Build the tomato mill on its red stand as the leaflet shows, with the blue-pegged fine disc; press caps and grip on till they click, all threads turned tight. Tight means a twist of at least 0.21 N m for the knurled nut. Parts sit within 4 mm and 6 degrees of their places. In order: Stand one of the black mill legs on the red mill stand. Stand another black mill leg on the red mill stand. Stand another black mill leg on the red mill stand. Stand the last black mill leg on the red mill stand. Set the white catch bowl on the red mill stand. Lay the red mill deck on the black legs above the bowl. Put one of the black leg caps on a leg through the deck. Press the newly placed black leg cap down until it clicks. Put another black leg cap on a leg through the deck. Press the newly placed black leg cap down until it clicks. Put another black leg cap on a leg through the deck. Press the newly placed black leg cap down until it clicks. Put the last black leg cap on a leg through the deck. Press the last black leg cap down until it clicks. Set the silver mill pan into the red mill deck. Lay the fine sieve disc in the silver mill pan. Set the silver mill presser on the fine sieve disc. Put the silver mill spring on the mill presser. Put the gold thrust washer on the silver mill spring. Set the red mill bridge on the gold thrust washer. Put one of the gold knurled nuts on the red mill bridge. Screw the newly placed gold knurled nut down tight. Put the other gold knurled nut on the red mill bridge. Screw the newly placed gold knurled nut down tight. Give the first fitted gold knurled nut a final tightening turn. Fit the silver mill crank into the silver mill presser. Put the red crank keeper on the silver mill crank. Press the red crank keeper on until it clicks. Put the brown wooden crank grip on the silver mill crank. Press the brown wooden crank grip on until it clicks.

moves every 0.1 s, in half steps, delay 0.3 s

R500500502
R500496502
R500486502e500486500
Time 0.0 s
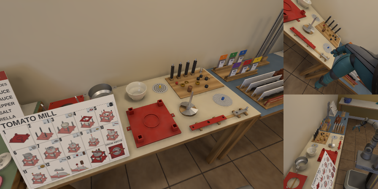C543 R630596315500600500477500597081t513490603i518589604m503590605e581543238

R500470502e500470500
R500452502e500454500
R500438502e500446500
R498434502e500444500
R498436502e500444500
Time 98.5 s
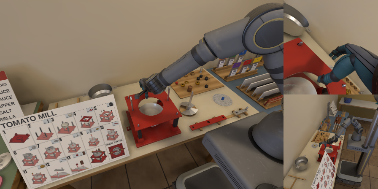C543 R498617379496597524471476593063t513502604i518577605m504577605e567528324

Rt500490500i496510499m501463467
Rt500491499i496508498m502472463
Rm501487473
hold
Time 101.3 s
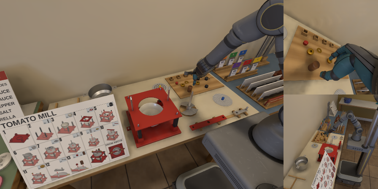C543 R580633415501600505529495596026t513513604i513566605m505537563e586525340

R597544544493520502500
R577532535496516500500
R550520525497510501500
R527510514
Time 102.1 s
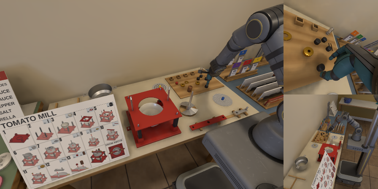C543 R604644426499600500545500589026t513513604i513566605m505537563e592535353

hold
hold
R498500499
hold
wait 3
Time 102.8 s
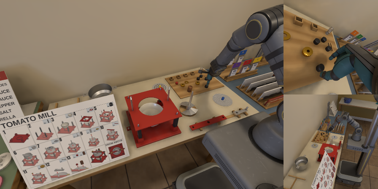C543 R605644426500600500545500589026t513513604i513566605m505537563e592535353

R502516501500502500500t500506500i500495500
R502530501
R502540501i500495500
R502538501t500504500i500495500
R502528501501500498500t500504500i500495500
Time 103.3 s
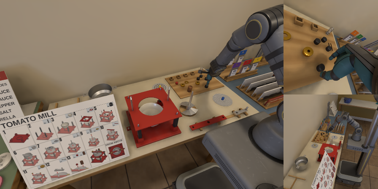C543 R604645426500600500546500589023t513515605i513564605m505537563e591537354

R501520503t500504500i500495500
R499510502t500504500i500494500
Rt500504500i500494500
Rt499504500i500494500
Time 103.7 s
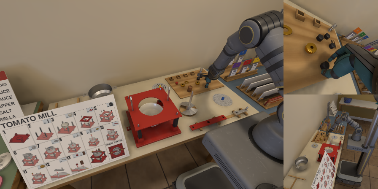C543 R605651426500600500546500589015t513520605i513558606m505537563e590541356

Rt500501499i500498499
Rt500505498i501494498m500500499
Rt501509497i502491497m500500497
Rt501511497i502490497
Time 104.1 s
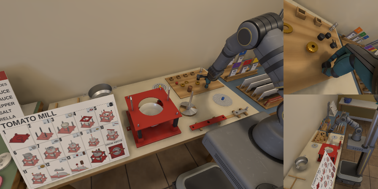C543 R605652426500600500546500589010t513523605i513554606m505537563e590541356

Ri501490497m500500497
Rm500500497
hold
R500490500m500500497
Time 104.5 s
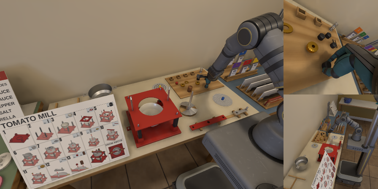C543 R605652426500600500546500589008t513524604i514553605m505537560e590541356

R498476499
R491454495500496500500
R482432491500492500500m500500498
R461416484500486500500
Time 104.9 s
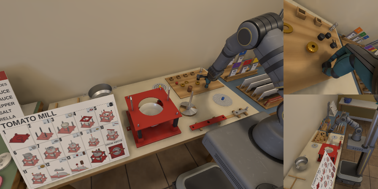C543 R604651426500600500546500589008t513524604i513552605m505537557e589540356

R434412471498476499500
R408420460498468499500m500501498
R390430451498460499500
R379442447499456502500
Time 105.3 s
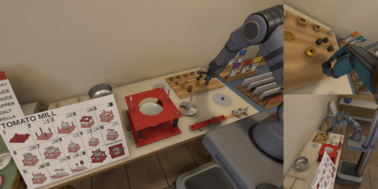C543 R601641424500600501542499591008t513524604i513552605m505537555e591531349

R376448444499456502500
R373452445499454502500
R373454445498454499500
R373456445498454499500
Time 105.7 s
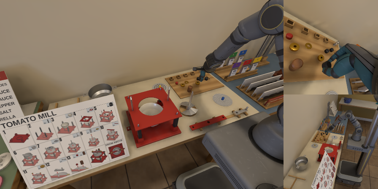C543 R583630418500600500522500598009t513524604i513552605m505538553e591523340

R373458445498454499500
R372458442499454502500
R373456445499454502500
R371456444499454502500
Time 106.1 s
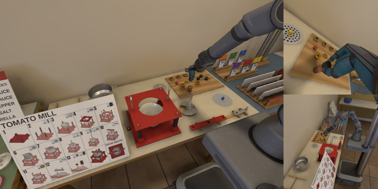C543 R563623409501600500497500600009t513524604i513552605m505538553e591519334

R373456445500454500500
R371460444500454500500
R371464444500452500500
R370472443499452502500
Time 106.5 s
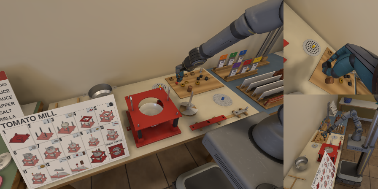C543 R543616401501600500472500596009t513524604i513552605m505538553e591518331

R368482443499452502500
R368492443499452502500e472532536
R366500442499452502500
R368506443497452501500
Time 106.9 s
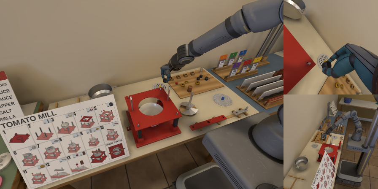C543 R522611392501600501449500586009t513524604i513552605m505538553e588520333

R368508443499452502500
R373510445499454502500
R381510448499458502500
R399508456499464502500
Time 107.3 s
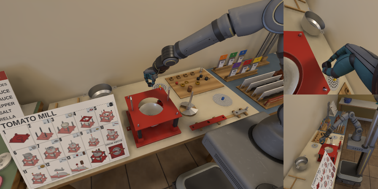C543 R500611384501600500428501570009t513524604i513552605m505538553e582527340

R423506467499472502500
R448504479499480502500
hold
hold
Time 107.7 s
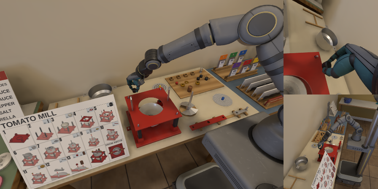C543 R482612376501600500414501552009t513524604i513553605m505538553e574536344

hold
hold
R502498501
hold
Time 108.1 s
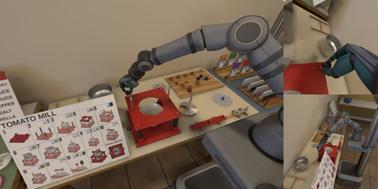C543 R476613374500600500411501546009t513524604i513552605m505538553e572539345

hold
hold
R504498501
hold
hold
R502498501
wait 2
R503506499503500503500
R504514500504500506500
R504520500
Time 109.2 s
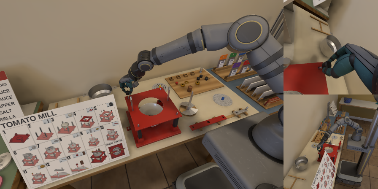C543 R477613374500600500411500546009t513524604i513552605m505538553e572539345

R504520500
R502520501
R502518501
R502518501
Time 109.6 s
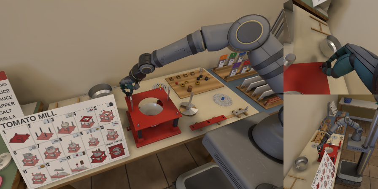C543 R477615374498600502411498546009t513524604i513552605m505538553e572538344

R502514501
R502510501
hold
hold
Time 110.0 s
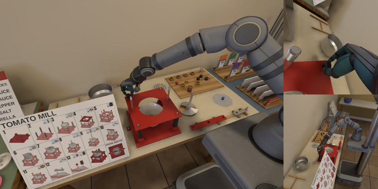C543 R477618374498600502411497546009t513524604i513553605m505538553e571539344

hold
R502498501t501507499i501492498
Rt500502499i500497499
R502496501t500499500i500501500
Rt500499500i500501500
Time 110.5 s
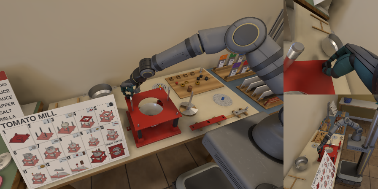C543 R477619374498600502411497546009t513524604i513553605m505538553e571540344

Rt500498500i500502500
Rt500498500i500502500
Rt500494500i500507500m500500501
Ri500507500m500501503
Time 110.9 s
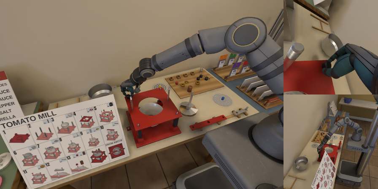C543 R477619374498600502411497546011t513522604i513554605m505538553e571539344

R502496501m500498506
R502482501m500499506
R502470501i500501500m500499506
R502464501
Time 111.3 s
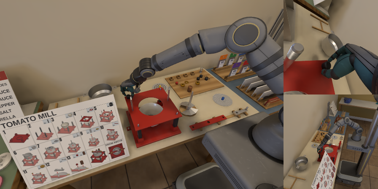C543 R477619374498600502411497546020t513517604i513561605m505538555e571539344

R497468503
R478480513499500497500m500500501
R462494522498500495500
R465510521
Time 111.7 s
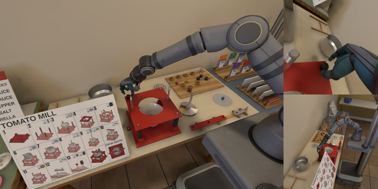C543 R477615374498600502411497546021t513516604i513562605m505537561e572538344

R478518513
R493522506
R501520503
R502516501
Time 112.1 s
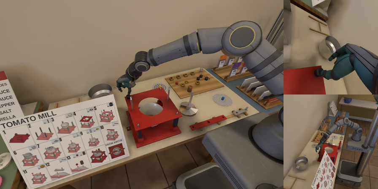C543 R472614377500600500411500546021t513516604i513562605m505537562e568545346

R502520501t500500501
hold
hold
R503514503t499498501i500501500
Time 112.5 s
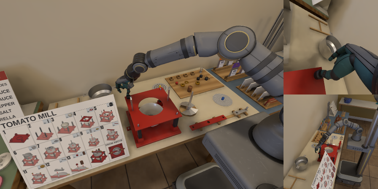C543 R471616377500600500411500546020t513517604i513562605m505537562e567546346

R503496503t499494501i500504500
R507474505
R520460514499502502500t500493500e525476507
R540454525499504502500t500496500e540466513
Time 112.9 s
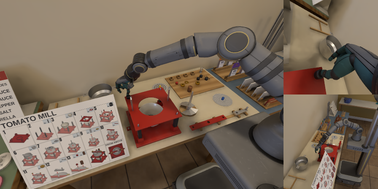C543 R471616377500600500411500546021t513517604i513563605m505537562e567546346

R573470544499508502500t500500499e558458517
R599490560500512500500t500502500e570454519
R619506571500514500500
R627512577500516500500
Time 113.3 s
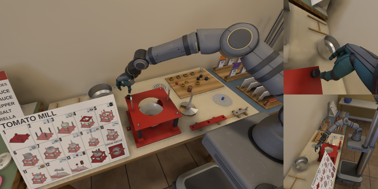C543 R475611379500600500412500547029t512510605i513566605m505537562e573541347

R631514578500516500500
R631516578500516500500
R629522577500516500500
R629526577498516499500
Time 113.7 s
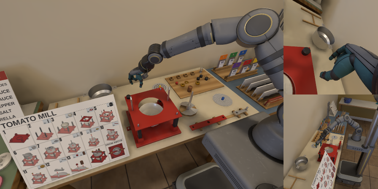C543 R493611389500600500416499554027t512512605i513566605m505537562e585534349

R627532577499514497500
R627538577499514497500
R626542574501514498500
R624542573500516500500
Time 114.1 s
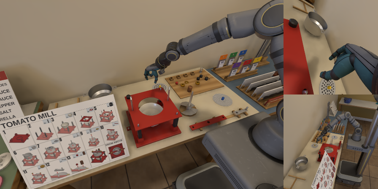C543 R513615401499600500421499561027t512512605i513566605m505537562e596531351

R624542573500516500500
R624542575500516500500e573532527
R625544576500514500500e575538528
R625542576500514500500e576544526
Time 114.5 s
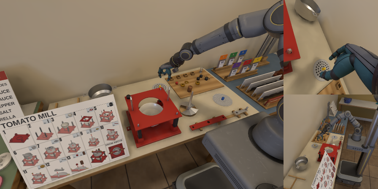C543 R533621412500600500426500567027t512512605i513566605m505537562e606533354

R625542576500514500500e573546523
R624542573500516500500e572552520
R624542575500516500500e570558517
R626544574500516500500
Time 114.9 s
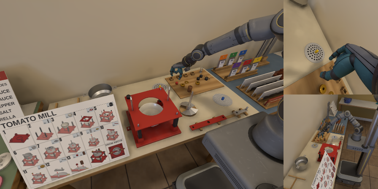C543 R553628424500600500431500572027t512512605i513566605m505537562e618539358

R625542576500514500500
R624542573500514500500
R615540570500514500500
R607538563500514500500
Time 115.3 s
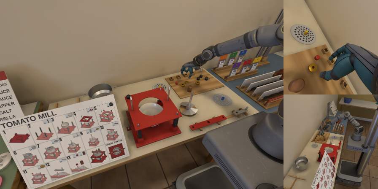C543 R572635435500600500437500578027t512512605i513566605m505537562e629549360

R586530551
R563522536503508499500
R539512523
hold
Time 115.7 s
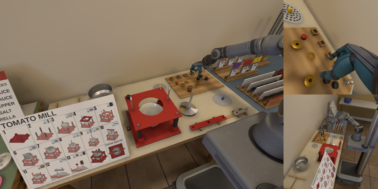C543 R591641446500600499443500582027t512512605i513566605m505537562e635560361

hold
hold
hold
hold
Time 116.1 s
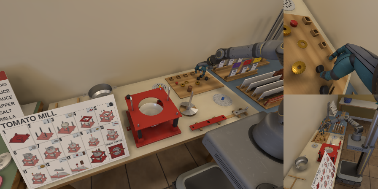C543 R597644449500600500445500584027t512512605i513566605m505537562e636563361

hold
hold
R498500499
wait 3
R500518500t500503500i500497500
R501534498497500501500t500505500i500495500
R501544498i500495500
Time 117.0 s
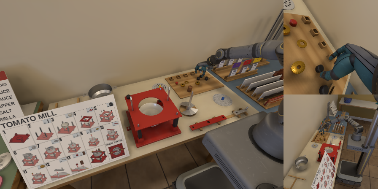C543 R597644449500600501446500584027t512512605i513566605m505537562e636563362

R503542499t500505500i500495500
R503532499t500505500i500495500
R501522498t500505500i500495500
R500512500t500505500i500495500
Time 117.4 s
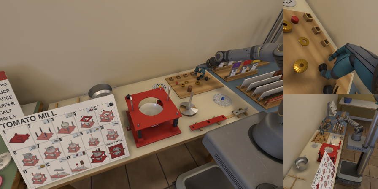C543 R597649449500600499446500584019t513517605i513561605m505537562e636567362

Rt500506500i500495500
Rt500505500i500495500
Rt500506500i500494500
Rt500504499i500497499
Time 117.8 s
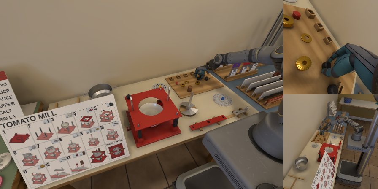C543 R597652449500600499446500584011t513523605i513555606m505537562e635569363

Rt500508497i501493497m500500499
Rt501511496i502489496m500500497
Rt501511496
Rt501511497m500500497
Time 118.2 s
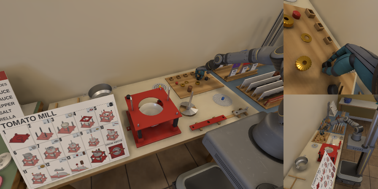C543 R597652449500600499446500584008t513525605i513554605m505537562e635569363

Rm500500497
R500490500
R499474497m500500497
R495450492
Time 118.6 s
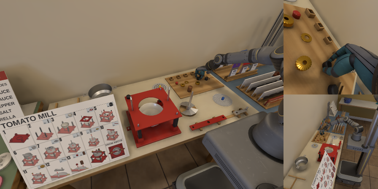C543 R597652449500600499446500584007t513526604i513554605m505537558e635569363

R485422482500496500500
R470404466500492500500m500500498
R451400443500486500500e514414469
R433406422500480500500
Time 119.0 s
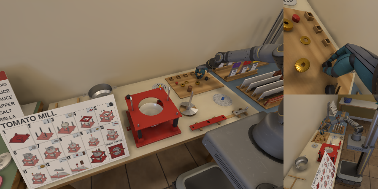C543 R596646448500600500445500584007t513526604i513554605m505537555e636564362

R419416406500476500500m500501498
R414424398498474499500
R409432394498474499500
R410434392498474499500
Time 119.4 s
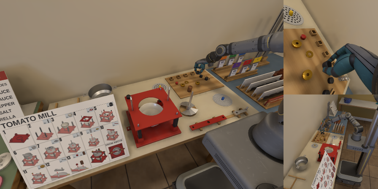C543 R587631438500600500438500579007t513526604i513554605m506537554e638550356

R410434392497472501500
R408434391497472501500
R407434393497472501500
R407436393500474500500e483454464
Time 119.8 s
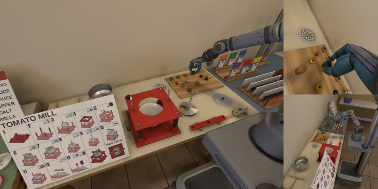C543 R573620422500600500428500569008t513526604i513554605m506538552e635537350

R407434393500474500500e483458466
R409434394500472500500e482462468
R411434395497472501500
R409436394497472501500
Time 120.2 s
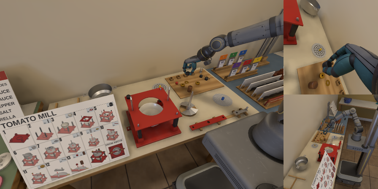C543 R558610406500600500419500558008t513526604i513554605m506538552e632529344

R409436394497474501500
R409438394500474500500
R408440391500472500500
R406452391500472500500
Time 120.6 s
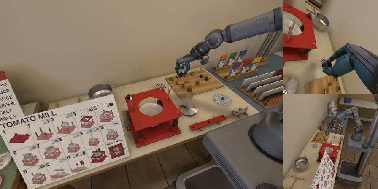C543 R543600389500600500411500545008t513526604i513554605m506538552e628524339

R405472388497472501500
R405496388497472501500
R405522388499472502500
R406542391499472502500
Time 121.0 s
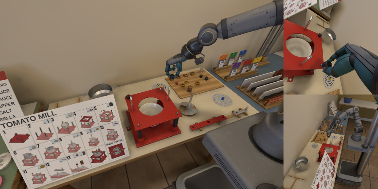C543 R528592372500600500405500532008t513526604i513554605m506538552e622520337

R410554392500472500500e412506514
R411560395500474500500e405514514
R411562395499474502500e400518510
R414562398499474502500e398522505
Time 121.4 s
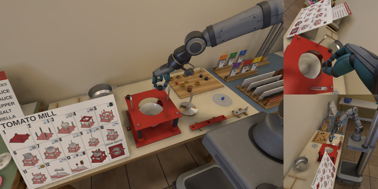C543 R512597355500600500401500517008t513526604i513554605m506538552e609519338

R418558404499476502500e402526500
R432550418500480500500
R447540436500484500500
R465526457
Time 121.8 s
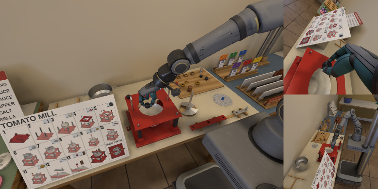C543 R498606339500600499400500503008t513526604i513554605m506538552e594522340

R480514478501494503500
hold
hold
hold
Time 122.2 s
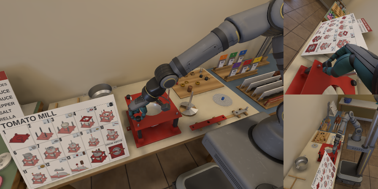C543 R491612331501600500400501496008t513526604i513554605m506538552e585526339

hold
hold
hold
R505498504
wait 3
